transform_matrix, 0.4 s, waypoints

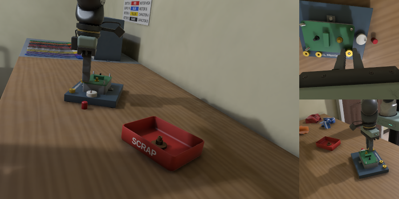R 570 308 71, 0 0 -100, -24 -97 0, 16. Camera 449 -385 256, 42 85 -32, 91 -40 14
matrix: 0.971 -0.239 -0.002 0.570 -0.239 -0.971 -0.001 0.308 -0.002 0.001 -1.000 0.071; gripper: 0.016

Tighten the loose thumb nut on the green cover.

matrix: 0.551 -0.835 -0.003 0.570 -0.835 -0.551 0.001 0.309 -0.003 0.002 -1.000 0.071; gripper: 0.000
